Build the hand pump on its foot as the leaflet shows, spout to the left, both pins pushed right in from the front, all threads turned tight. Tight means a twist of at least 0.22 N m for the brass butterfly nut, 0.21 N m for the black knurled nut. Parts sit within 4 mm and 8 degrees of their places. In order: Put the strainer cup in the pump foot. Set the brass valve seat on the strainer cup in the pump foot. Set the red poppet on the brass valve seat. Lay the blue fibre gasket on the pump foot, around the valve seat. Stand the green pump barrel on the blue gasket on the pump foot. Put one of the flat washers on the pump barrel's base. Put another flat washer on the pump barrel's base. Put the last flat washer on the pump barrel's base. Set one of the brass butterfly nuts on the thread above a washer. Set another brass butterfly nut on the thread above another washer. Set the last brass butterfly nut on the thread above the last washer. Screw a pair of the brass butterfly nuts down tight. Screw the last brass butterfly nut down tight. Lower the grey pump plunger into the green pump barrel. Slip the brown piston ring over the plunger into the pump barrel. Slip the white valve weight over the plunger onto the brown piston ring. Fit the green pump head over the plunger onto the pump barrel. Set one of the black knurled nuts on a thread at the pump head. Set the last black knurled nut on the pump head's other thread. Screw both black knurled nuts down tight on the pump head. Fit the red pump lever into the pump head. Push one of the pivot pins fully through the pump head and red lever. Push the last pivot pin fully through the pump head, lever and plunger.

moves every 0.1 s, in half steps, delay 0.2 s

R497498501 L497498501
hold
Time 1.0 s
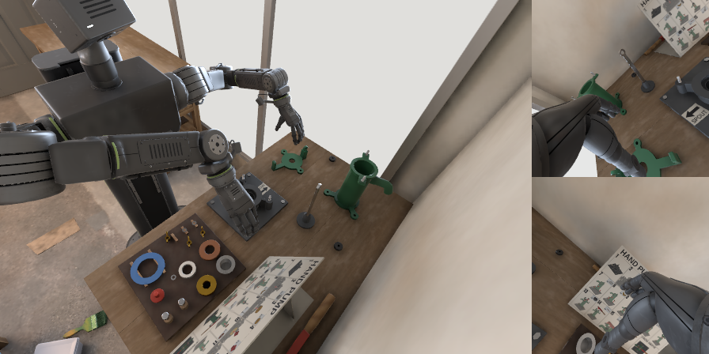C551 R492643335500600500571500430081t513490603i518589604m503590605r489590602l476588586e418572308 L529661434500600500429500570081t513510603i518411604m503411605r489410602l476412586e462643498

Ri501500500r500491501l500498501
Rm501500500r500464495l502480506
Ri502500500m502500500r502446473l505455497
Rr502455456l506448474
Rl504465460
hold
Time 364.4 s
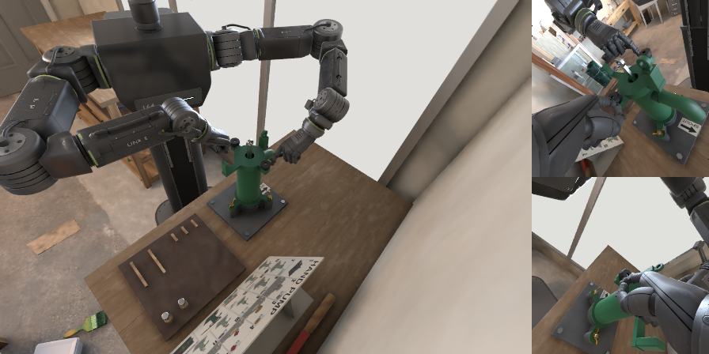C551 R470641385496600497577505564000t528566579i524593602m504534554r492532549l481531546e394594329 L526641383505600502589495546000t528435580i524408602m505466554r492469549l482469546e550585463

R496480502
hold
hold
hold
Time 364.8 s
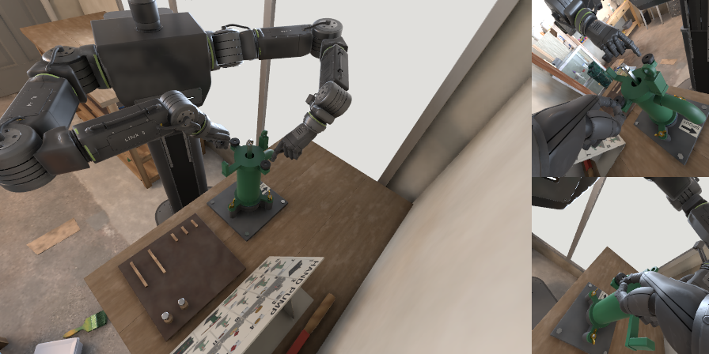C551 R470636385496600496577505564000t528566579i524593602m504534554r492532549l481531546e394592329 L526637383505600502589495546000t528435580i524408602m505466554r492469549l482469546e550584463

hold
L496498502
hold
L495496504
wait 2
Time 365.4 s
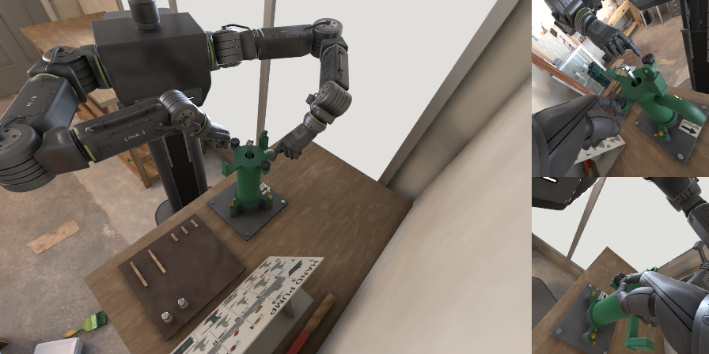C551 R470636385496600497577505564000t528566579i524593602m504534554r492532549l481531546e394592329 L526637383505600502589495546000t528435580i524408602m505466554r492469549l482469546e550584464

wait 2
Rt499495506i499499500m500499503
Rt497477519i498498501m500499518r500500501
Rt492448527i497498502m500522544l501500501
Rt489435519i497497502m501550547r500501504
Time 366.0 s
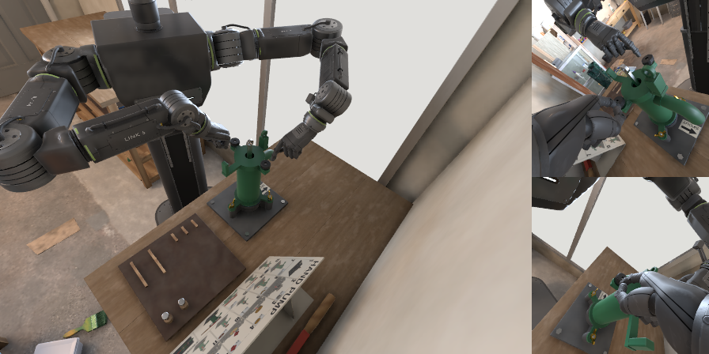C551 R470636385496600497577505564000t528564582i524592602m504533556r492532549l481531546e394592329 L526637383505600502589495546000t528435580i524408602m505466554r492469549l482469546e550584464

Rt488446507r500502506l501501503
Rt491466497i499498501m501538510
Rm500518500
Rl500501502
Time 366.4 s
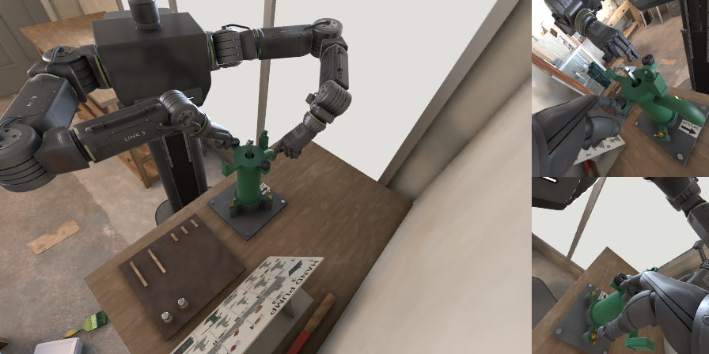C551 R470636385496600497577505564070t516500606i520589604m505577606r492533554l482532548e394592329 L526637383505600502589495546000t528435580i524408602m505466554r492469549l482469546e550584464

hold
Lt500502502m500500501
Lt499515514i499501501m500501512
Lt494540526i497502502m500490536r500500501l500500501
Lt490562523m500461548r500499504l500499502
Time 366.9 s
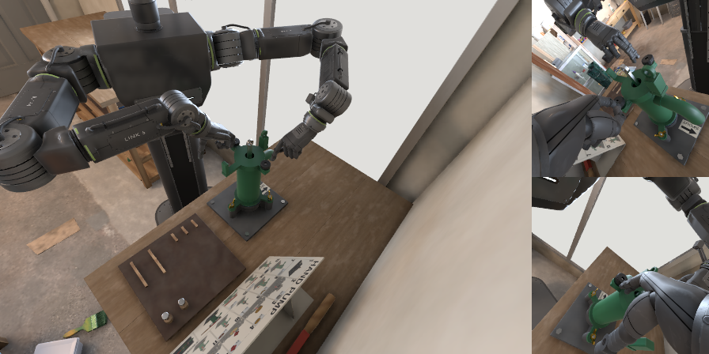C551 R470636385496600497577505564081t513490603i520589604m505589605r492534556l482533550e394592329 L526637383505600502589495546000t528435580i524408602m505466554r492469549l482469546e550584464

Lt489558512i497503501m501451538l501499502
Lt489542500m501456518r500499504l501499504
Lt493522497m500473503r500498503
Lm500487500r500499501l500500501
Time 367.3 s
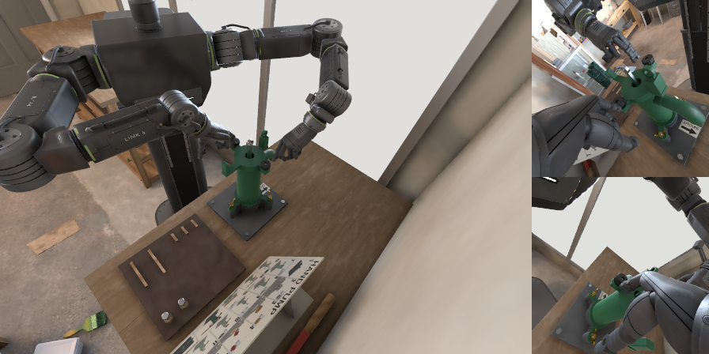C551 R470636385496600497577505564081t513490603i520589604m505589605r492534556l482533550e394592329 L526637383505600502589495546036t522478606i521410604m505449597r492468552l482468547e550584464

Lr500499501l500499501
hold
Rt500501501m500499500 Lt500498501i500499500
R500496504500494500500t500511501i500494501m500494500 L489488498500492500500t500491501i500504500m500506500
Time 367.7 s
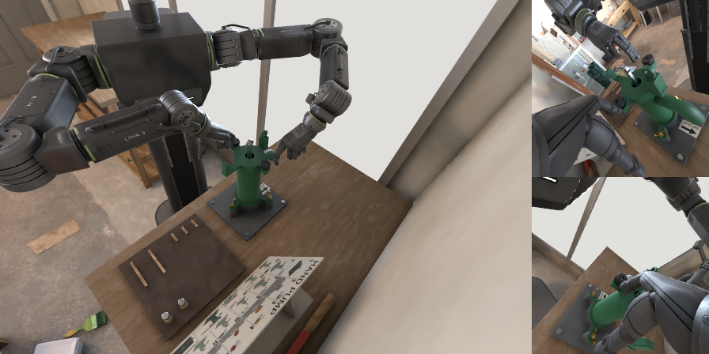C551 R470636385496600497577505564081t513490603i520589604m505589605r492534556l482533550e394592329 L526637383505600502589495546081t513509604i520414605m505412606r492467555l482468550e550584464

R506490510501482498500t500517501i500489501m500488500 L476470493499482502500t500485501i500510500m500512500
R511484518501470498500i500488501m500488500 L461460487496470502500t500489501i500510500m500512500
R515480522503460499500t499512500i500489500m500488500 L445462482495460504500t500493500i500510499m500512500e497484505
R517478526503456499500t499506500i500489500m500488500 L432472477495456504500i500510500m500512500
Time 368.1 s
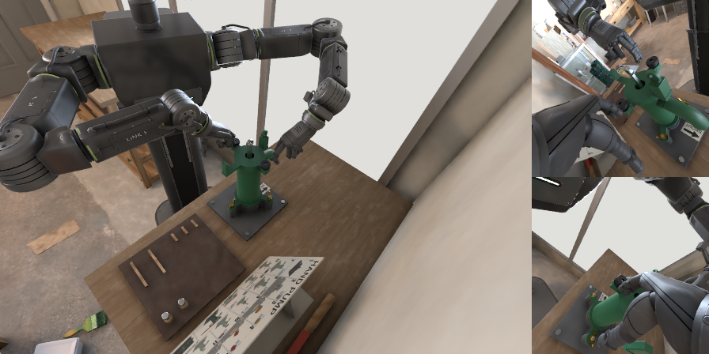C551 R471636386496600497575505566072t513499604i520583606m505584605r492534556l482533550e395592330 L525635383504600503587495549074t513504604i519419606m505416605r492466555l482467550e550584464

R519476527504454498500t500503500i500501500m500499500 L423484474495454504500t500498498i500504500m500510500
R519480527504454498500t501515499i499496500m500495499r500500499l500500499 L428506477495460504500t500493499i500505500m500505500
R519482527504454498500t500502500i500498500m500497500r500501500l500499500 L444530481497470505500t500496500m500502500l500500499
R520486530503454499500i500498499 L465536489498482503500t501482499i500511499m500509498r500500498l500500498
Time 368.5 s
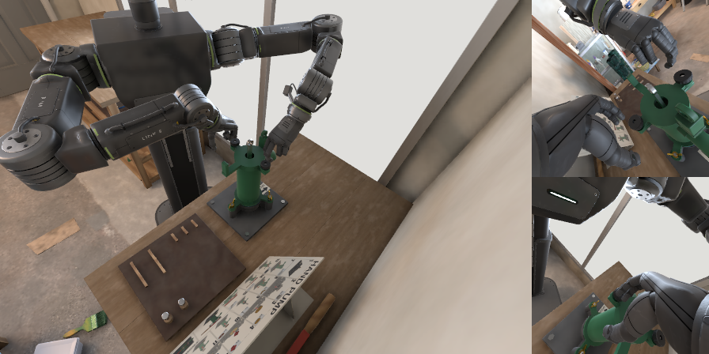C551 R475632390498600497554503584050t513510604i520573606m505571605r492534556l482533550e401593331 L513630379502600501570498571051t513495605i520430606m505432605r492466555l482467550e550581464

R521490531501454498500i500497499m500497500e559500522 Lt500497500i500501500m500501500r500500501l500501500
R523494532501454498500i500497500e557490526 Lt500490499i500504500m500505499r499500500l501500500e500498496
R523498532502454497500r500499500l500501500e558480527 Lt499505500i500496500m500496501r500500501l500500501
R520510530503460499500e550480526 L495498501e499488495
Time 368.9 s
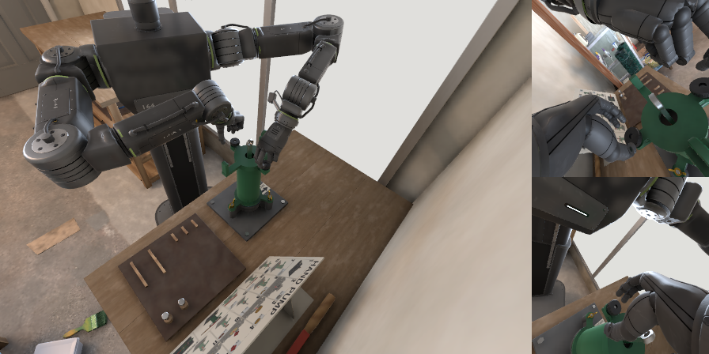C551 R478630394499600499533502595043t512513604i520570605m505567605r492534555l482532550e411595334 L508635376500600500562500578033t513483604i520438605m505437604r492466554l482467549e550581462

R513530521503468499500e538494522 Le501500498
R506534513501480498500
R503524506
hold
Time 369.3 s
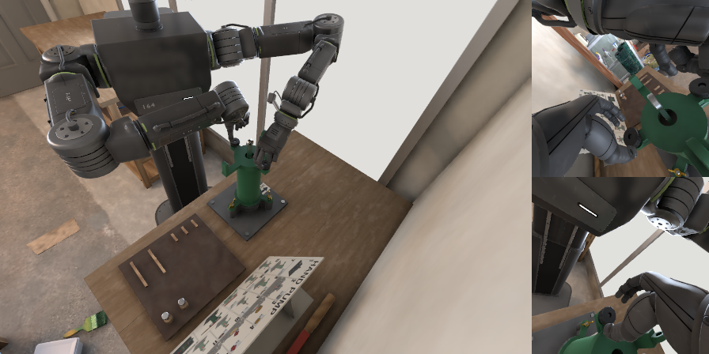C551 R482632399500600500507500600042t512512604i520567606m505567605r492533556l482533550e419592339 L507635377500600500562500578041t512488604i520434605m505434605r492466555l482467550e550580462

R496502502500500500500 L497498501
hold
hold
hold
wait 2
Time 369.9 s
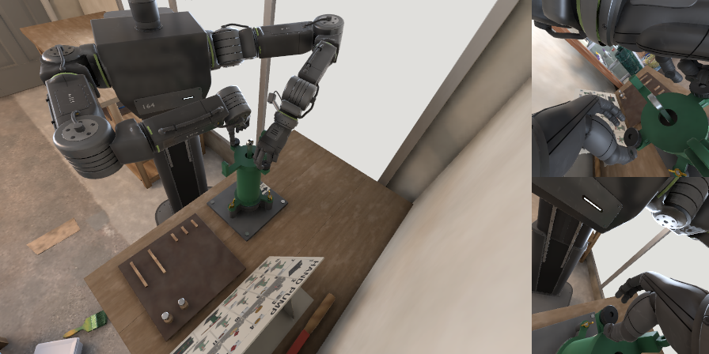C551 R483635400500600500505500600042t512512604i520567606m505567605r492533555l482533550e421593339 L507635376500600500562500578042t512488604i520434605m505434605r492466555l482467550e550581462

hold
R497512501 L499510502
R500524500 L499522502
R500530500 L499530502
R499528502 L499528502e502516497
R496518502 L497518501e503514499
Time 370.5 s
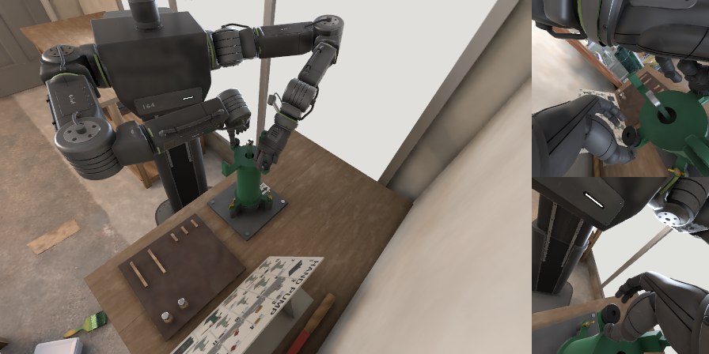C551 R483636400500600500505500600042t512512604i520567606m505567605r492533555l482533550e421594339 L508636377500600500562500578042t512488604i520434605m505434605r492466555l482467550e550581462

L496508502
hold
R497500501
hold
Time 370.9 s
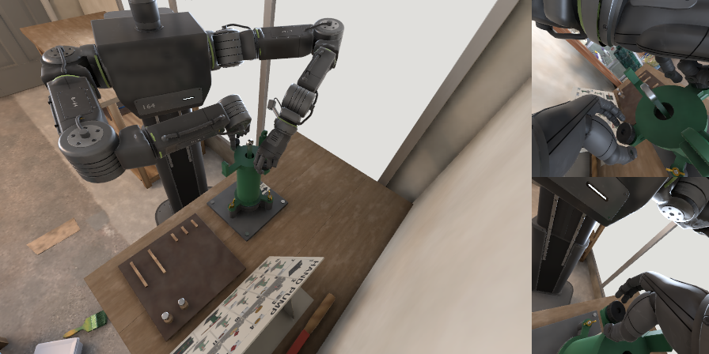C551 R483640400500600500505500600042t512512604i520567606m505567605r492533555l482533550e421596340 L508640377500600500562500578042t512488604i520434605m505434605r492466555l482467550e550584461

hold
Rt500505500i500494500m500495500 Lt500493500i500505500m500506500
Rt500511500i500489500m500489500 Lt500488500i500511500m500512500
Rt500512500i500487500m500489500 Lt500487500i500512500m500512500
Rt500511500i500488500m500489500 Lt500488500i500511500m500512500
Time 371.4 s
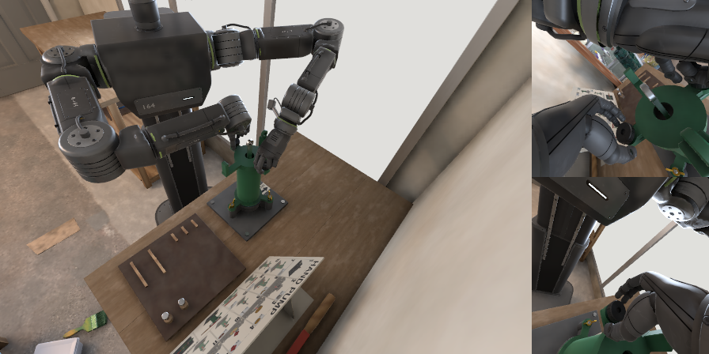C551 R483640400500600500505500600041t512512604i520566606m505566605r492533555l482533550e421596340 L508640377500600500562500578040t512487604i520434605m505434605r492466555l482467550e550584461

Rt500504500i500496499m500501500 Lt500502500i500502500m500506500
Rt502514496i499492497m500494497r500501499l501500499 Lt501491498i499504499m500504498
Rt504529488i497486494m500487493r500500498l501500498 Lt503475491i498511496m500511494r500500498l500500498
Rt505534484i497482493m500482492r500500497 Lt505461481i498518493m499517490l501500498
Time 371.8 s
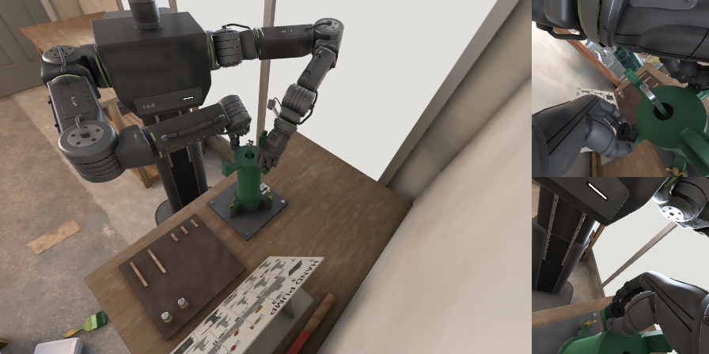C551 R483640400500600500505500600024t512520605i521555606m505557606r492533555l482533550e421596340 L508640377500600500562500578023t512480606i520444606m505445607r492466555l482467550e550584461

R497498501500508500500t503527489i497486495m500486494l501500498 L496498502500508500500t506459478i498519492m499518490r500500497
R497498501500522500500t504530486i497484494m499484493r500500498l500500498 L496498502500524500500t507459478i497521492m499520490l501499498
R497498501498536499500t505533484i497482493m498482492r500500498e480480486 L495496501500538500500r500500498
R499498502498546499500t506537481i497480492m498480491r500500498l500500498 L495498501500546500500t506461479i497522491r500500498l500500498
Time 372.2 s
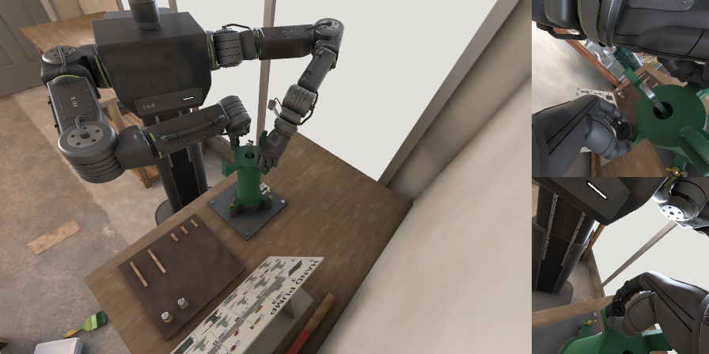C551 R483640400500600500507500600021t512522604i521555605m506557605r492533553l483533548e421596340 L508640377500600500564500577019t512477604i520444605m505446605r492466553l483467548e550584461

R499498502500550500500r500500498 L495498501500548500500r500500498l500500498e502496469
R499498502501552498500t508536481r500500498l500500498 L495498501500550500500
R499498502501552498500t510536481r500500498 L494498503500550500500m501517491r500500498l500500498
R501498503501552498500 L494498503500552500500
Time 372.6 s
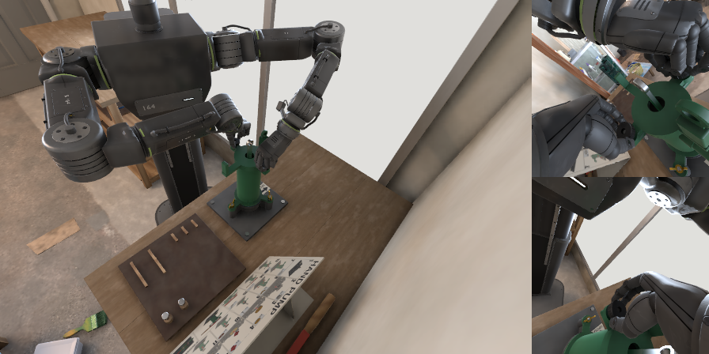C551 R483640400500600499528501596019t509523604i523553605m505557605r492533551l482533546e417593337 L508640376500600500579500561019t515477605i518444605m503448605r492466551l482467546e551584458

R501498503500550500500t513536481r500501498l500501498 L495498504500552500500t500460478r500499498l500500498
R502498501500552500500 L494498506500552500500
R502498501498552499500t516536481i494482492 L494498506500552500500t498460479i498523491l500499499
R501498503498552499500 L494496506500550500500e497494457
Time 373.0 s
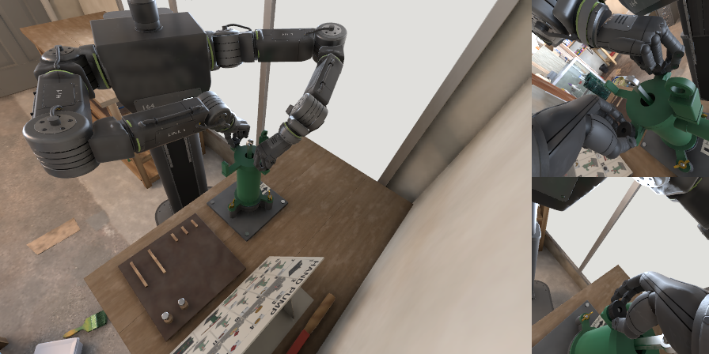C551 R483641400500600500557500582018t505524603i523553605m506557605r492534548l482534544e413587336 L508640376500600500594500533018t518477604i518443605m503450605r492466549l482467544e551584452

R501496503499552497500t518536480i494481491r499501499l500501499 L494496506500552500500t496461479i500524491r499499499e495490456
R501496503501552498500 L495496504500552500500t495462479i503525490l500499499
R499496502501552498500t520536480 L494498506500552500500t493462479
R499496502500552500500 L496498507500552500500
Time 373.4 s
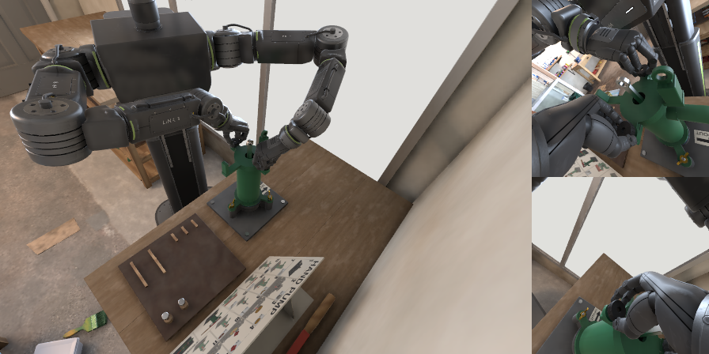C551 R483641400500600500578500563017t504524603i523552605m506556605r492535547l482535543e412580336 L508640376500600499600500505017t519476604i517442606m502450604r492465548l482466543e550583446

R501496503498544499500t522536479i493481491m498480490r500501500 L496498507500544500500t492461479i498525490m502514492r500499499
hold
Ri491480491m499482491 Lt490462478i494522491m501515491
Rt520535480i489477489m502489495 Lt489463481i489517494m499514493
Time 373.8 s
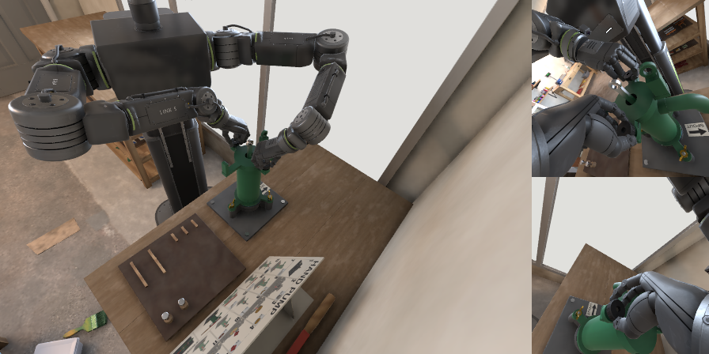C551 R483641399500600500592500540013t505526602i527551604m503552603r491535547l482535542e413578337 L508640376500600499598500479016t519476604i526445605m504449605r491464547l482465542e549583439

R498496511500502500500i488476487m503490495 L497496510t489466482i490516494m500512494
R498496508i491476488m503491496 Li494519493m504516492
Rt516530486i494480491m502493496 Lt497473488i496516494m502515492
Rt505511497i500493498m500499499 Lt497490497i498506498m500505498
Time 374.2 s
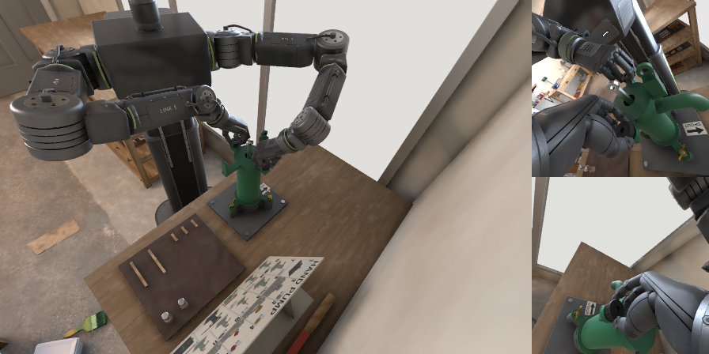C551 R484641399500600499593500537014t506525603i521554605m503549602r491536547l482535542e413578337 L508640376500600499597500476018t515476604i523443606m503447605r491464547l482465542e549583438

Rt498500499i505500500m499502500 Lt499500500i499500500m499500500
Rt498499499i506501500m499502500 Lt499501500i500499500m499498500
Rt499499500i503501500m498503501 Lt499501500i500498500m499497500
Rt501499500i501502500m499503500 Lt499501500i500498500m499497500
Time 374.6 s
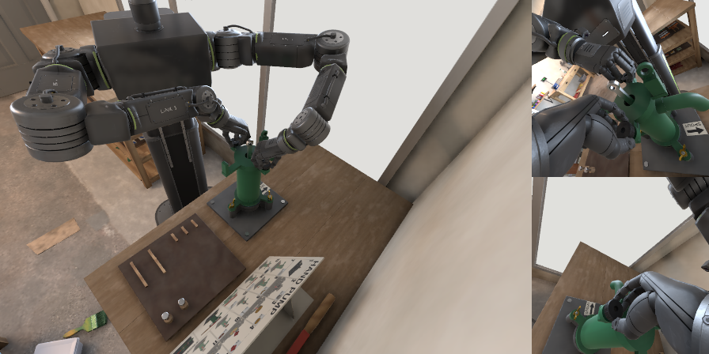C551 R484640399500600500593500537018t505523603i521556605m503551602r491536547l482535542e413578337 L508640376500600499597500476020t516478605i523442606m502448605r491464547l482465542e549583438

Rt503495501i500505500m499506501r500499501l500500501 Lt499504499i499495500m500494500r500501501l500500501
Rt508491501i499509500m501514501r500498503l501498502 Lt498509499i498492500m501488500l500501503
Rt511491502i498507500m502512502r500499505l500499503 Li498495500m503490500r500500504l501503504
Rt508495501i498504500m503507501r500499504l501498505 Lt498504500i498498500m503495500r500501504l500501504
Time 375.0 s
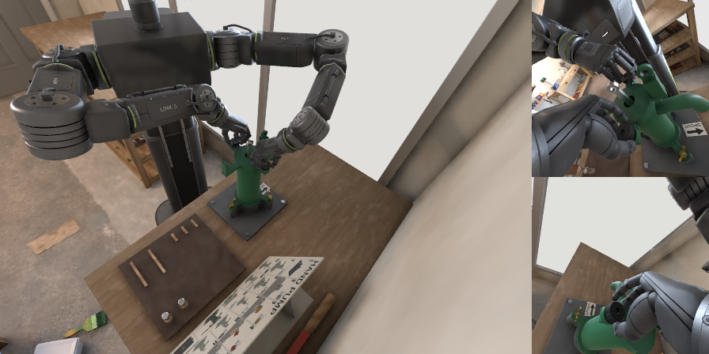C551 R484640400500600500593500537026t504518603i523559605m502556603r491535547l481535543e413578337 L507640377500600499597500476028t515481604i523439606m501443605r492465547l482465543e549583438

Rt503500501i498501500m503501501 Lm503499500r500501506
Rr500500502l500500503 Lm502501500l500500501
Rl500500502 Lr500501504l500500501
Rt500501500r500500502 Lt500499500r500500502l500500501
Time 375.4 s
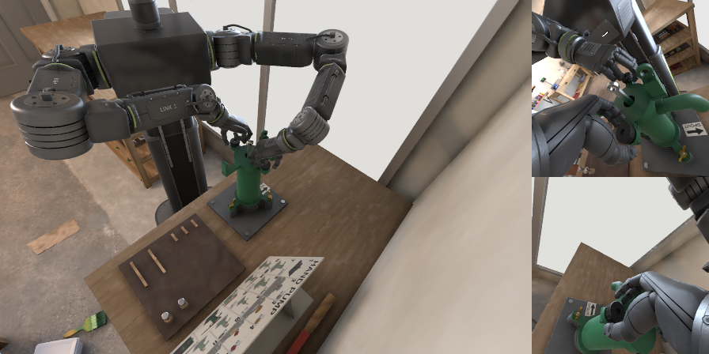C551 R484640400500600500593500537040t513512604i521564605m505565605r492534552l482533548e413578337 L507640377500600499597500475039t513487604i520435606m504435605r492466552l481466547e549583438

hold
Rr500500502l500500501 Ll501500501
Ll501501502
hold
Ll500500501
R495498501500494500500 Ll500500501
R495498501500482500500
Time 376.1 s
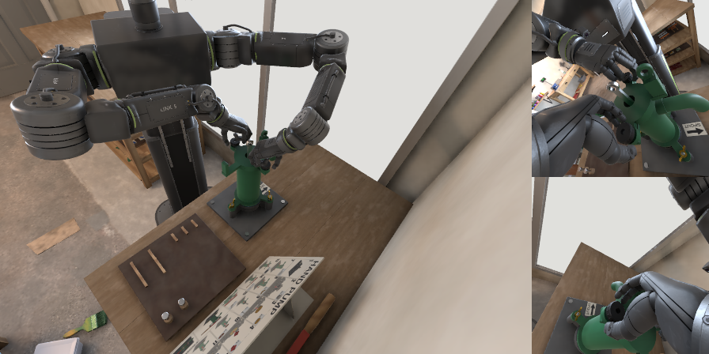C551 R484640400500600500593500537038t512514605i520565605m505565605r492534555l482533550e413578337 L507640377500600499597500475038t513486604i520435606m505436605r492466555l482467549e549583438

R495500501500470500500
R495500501500462500500
R496500502500460500500e498498499
R496498502500460500500
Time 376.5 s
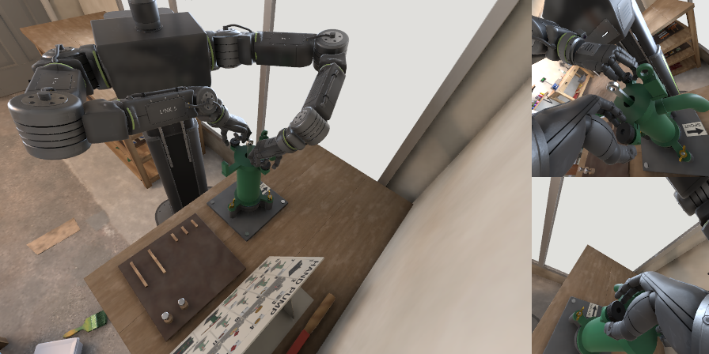C551 R483640400500600500588500547038t512514605i520565605m505565605r492534555l482533550e413578337 L507640377500600499597500475038t513486604i520435606m505436605r492466555l482467550e549583438

R497498501500460500500
R497498501500458500500
R496498500500458500500
R496500500500458500500
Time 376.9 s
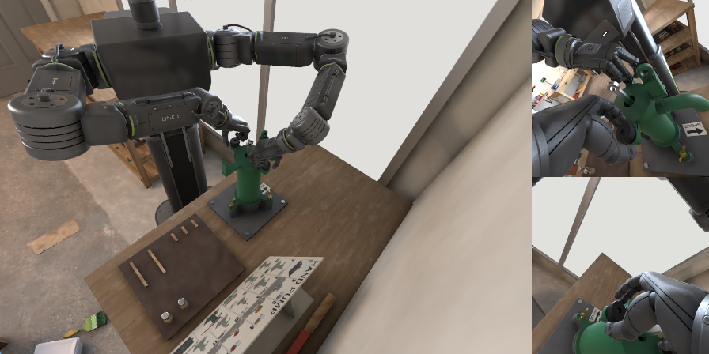C551 R483640400500600500575501566038t512514605i520565605m505565605r492534555l482533550e412578337 L507640377500600499597500475038t513486604i520435606m505436605r492466555l482467550e549583438

R495500501500466500500
R496500502
R496498502501490498500
hold
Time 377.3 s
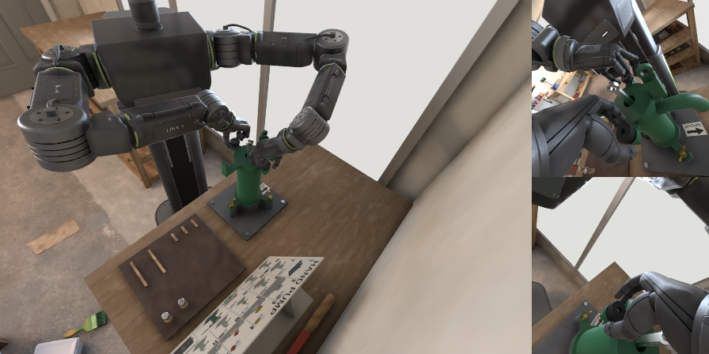C551 R483640400499600500560501580038t512514605i520565605m505565605r492534555l482533550e413584336 L507640377500600499597500475038t513486604i520435606m505436605r492466555l482467550e549583438

R497498501
hold
Rt500503500i500497500m500497500
Rt500509500i500491500m500492500
Rt500512500i500488500m500488500
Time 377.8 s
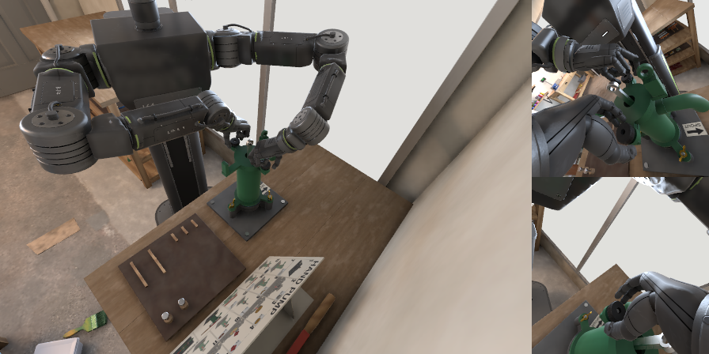C551 R483640400500600500556500583038t512514605i520565605m505565605r492534555l482533550e413585336 L507640377500600499597500475038t513486604i520435606m505436605r492466555l482467550e549583438

Rt500512500i500488500m500488500
Rt501504499i499500499m500500499l501500500
Rt502519493i498494497m500494496r500500499l501500499
Rt504534484i497487494m499487492r500500497l501500498
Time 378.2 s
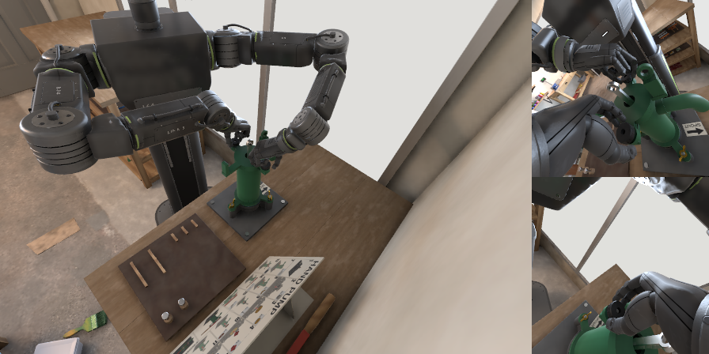C551 R483640400500600500556500583024t512520606i521555606m505556607r492534555l482533550e413585336 L507640377500600499597500475038t513486604i520435606m505436605r492466555l482467550e549583438

Rt505539480i498482493m499483491
R498498503500502500500i498482493l501500498
R498498503500514500500t506538480i497479492m500481491r500500498l500500498 L498498503
R500498504499528502500r500500498e498466503
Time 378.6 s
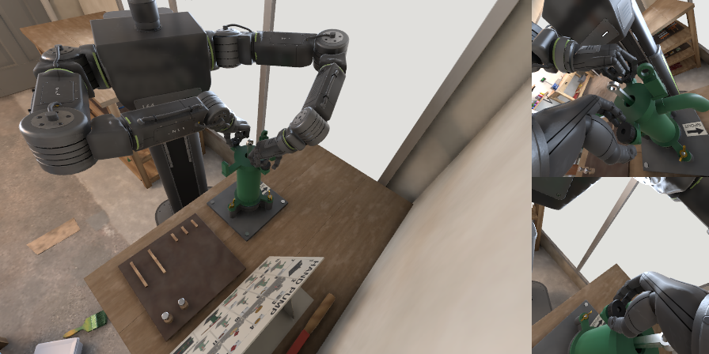C551 R483640400500600500556500583021t512523604i520556605m505557604r492534553l482533548e413585336 L507640376500600499597500475038t513486604i520435606m505436605r492466555l482467550e549583438

R500498504498536499500m499481492r500500498l500500498
R499498502498540499500
R499498502498540499500t509539480i498481493r500500498l500501498
R502498501500542500500t512539479r500500498
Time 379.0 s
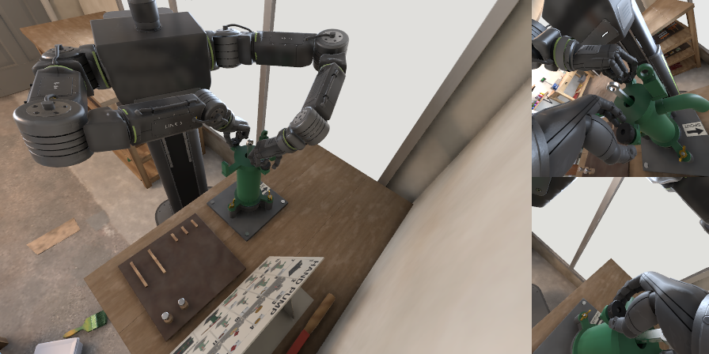C551 R483640400499600500568501574020t508522604i519554605m506556604r492534551l482533546e413581336 L507640377500600499597500475038t513486604i520435606m505436605r492466555l482467550e549583438

R503498499500542500500
R503498499501544498500
R503498499498544499500t516539479i496484493m499480491r500501499l500501499e507482508
R501498498498542499500
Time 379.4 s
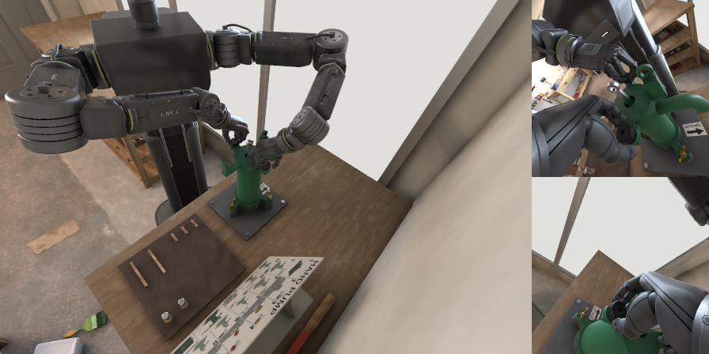C551 R483640400499600500583501556019t504523603i521552604m505556605r492534549l482534544e413575338 L507640377500600499597500475038t513486604i520435606m505436605r492466555l482467550e549583438

R501498498498530499500t520539479m499480490l500501499
hold
R503498495m497478489r500501499
hold
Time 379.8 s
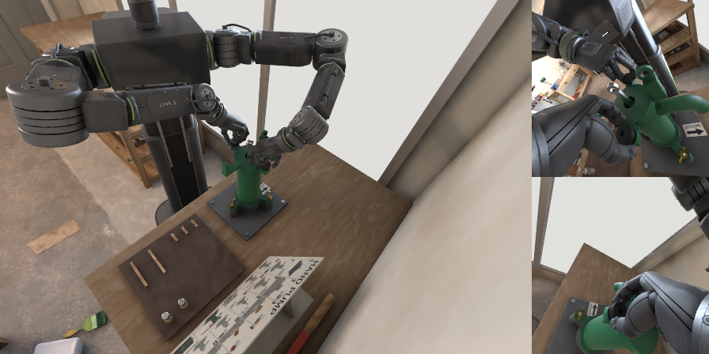C551 R483640401500600499592501539018t508523604i520551604m507557605r492535548l482535543e414573339 L507640377500600499597500476038t513486604i520435606m505436605r492466555l482467550e549583438

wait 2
Rt508522493i498492498m496487495
Rt501500500i500500501m500499500
Rt500499500i500501500m501501500
Rt500499500i500502500m501501500
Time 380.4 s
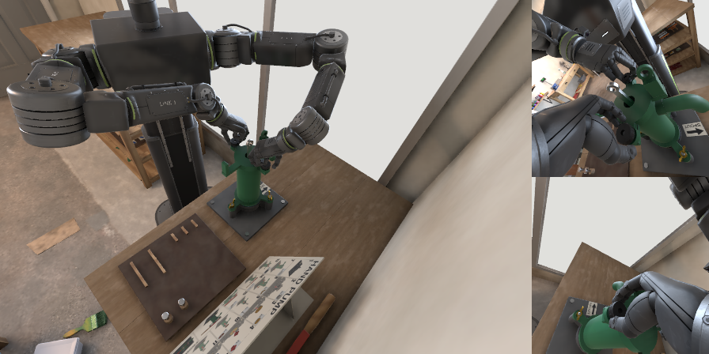C551 R483640401500600499593501537019t509523604i521552604m510557605r492536547l482535543e414573339 L507640377500600499597500475038t513486604i520435606m505436605r492466555l482467550e549583438

Rt500499499i499502499m501502499
Rt500499499i499502499m500503499
Rt502493500i500509500m499508500r500500502l500499502
Rt503492500i500512500m497506500r500499503
